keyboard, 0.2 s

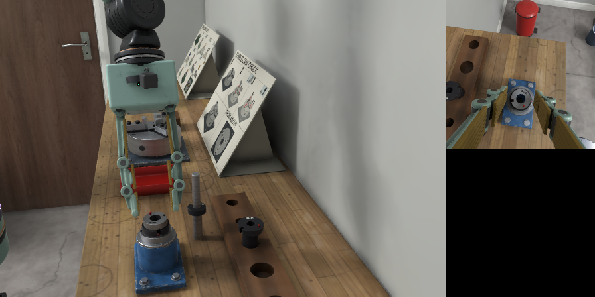R -125 384 662, 10 91 -40, -98 1 -21, 56. Camera 530, 0 40 92, 100 1 0

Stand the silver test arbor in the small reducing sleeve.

> d13 r30 w19 k1 q4 l1
